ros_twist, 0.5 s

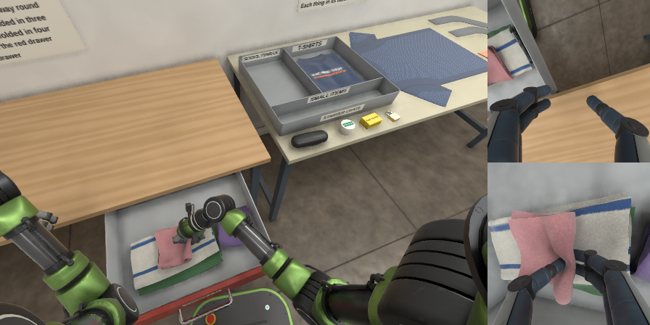R 378 138 726, 0 28 -96, 19 -94 -27, 5, tips 0 -11 143, 12 11 145, -12 10 144. L 422 503 939, 8 1 -100, 24 97 3, 53, tips 0 36 145, 12 -34 146, -12 -34 147. Base. Head -10 55. Camera 104 -11 1552, 56 -10 -82, -17 -99 0

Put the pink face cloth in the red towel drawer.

right_twist: {linear: {x: 0.003, y: -0.018, z: 0.002}, angular: {x: -0.06, y: 0.00, z: 0.00}}
right_gripper: {position: 0.034}
right_thumb: {thumb_x: 0.000, thumb_y: -0.068, thumb_z: 0.026}
right_index: {index_x: 0.000, index_y: 0.054, index_z: 0.018}
right_middle: {middle_x: 0.000, middle_y: 0.054, middle_z: 0.017}
left_twist: {linear: {x: 0.000, y: 0.000, z: 0.000}, angular: {x: 0.00, y: 0.00, z: 0.00}}
left_gripper: {position: 0.053}
left_thumb: {thumb_x: 0.000, thumb_y: 0.000, thumb_z: 0.000}
left_index: {index_x: 0.000, index_y: 0.000, index_z: 0.000}
left_middle: {middle_x: 0.000, middle_y: 0.000, middle_z: 0.000}
cmd_vel: {linear: {x: 0.000, y: 0.000}, angular: {z: 0.000}}
head: {pan: 0.00, tilt: 0.00}
